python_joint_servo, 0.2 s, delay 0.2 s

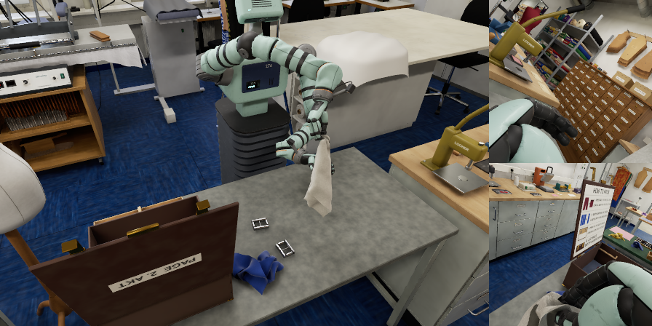R joints 130 15 -130 53 138 -89 160, 635 -46 401, 41 12 -91, 27 -96 -1, 0, tips 15 39 102, 19 48 105, 6 42 103. L joints 41 5 -53 78 92 104 -38, 577 34 198, 98 -21 -3, -21 -98 0, 44, tips 13 -11 105, 18 -68 105, 3 -68 105. Torso joints 312. Base. Camera 1308 -578 935, -74 30 -61, 38 92 -2
right.servo_j([2.273, 0.255, -2.274, 0.930, 2.409, -1.553, 2.797])
right.gripper.move(0.000)
right.move_thumb(0.015, 0.039, 0.102)
right.move_index(0.019, 0.048, 0.105)
right.move_middle(0.006, 0.042, 0.103)
left.servo_j([0.709, 0.088, -0.919, 1.354, 1.598, 1.815, -0.659])
left.gripper.move(0.044)
left.move_thumb(0.013, -0.011, 0.105)
left.move_index(0.018, -0.068, 0.105)
left.move_middle(0.003, -0.068, 0.105)
torso.move(0.312)
base.move(0.000, 0.000, 0.000)

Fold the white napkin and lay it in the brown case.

right.servo_j([2.275, 0.257, -2.274, 0.933, 2.409, -1.553, 2.798])
right.move_thumb(0.018, 0.067, 0.084)
right.move_index(0.016, 0.024, 0.092)
right.move_middle(0.004, 0.034, 0.098)
left.servo_j([0.862, 0.032, -0.906, 1.075, 1.729, 1.694, -0.493])
left.move_middle(0.003, -0.067, 0.105)
